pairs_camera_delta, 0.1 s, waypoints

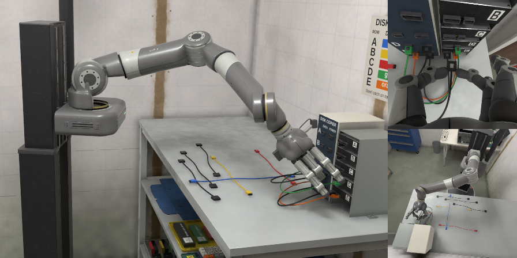R 377 145 1487, 61 75 25, 19 16 -97, 16, tips 0 -22 158, 30 94 176, 0 17 160, -30 95 176. Base. Camera 613, 5 -97 -26

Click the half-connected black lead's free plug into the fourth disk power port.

position x=+27 y=+11 z=+17 rotation rx=+0.7 ry=-4.3 rz=-0.9 grip=-14 thumb thumb_x=+0 thumb_y=+10 thumb_z=-5 index index_x=+0 index_y=+0 index_z=+0 middle middle_x=+0 middle_y=-14 middle_z=-7 ring ring_x=+0 ring_y=+0 ring_z=-1 | base forward=+0 left=+0 turn_left=+0.0
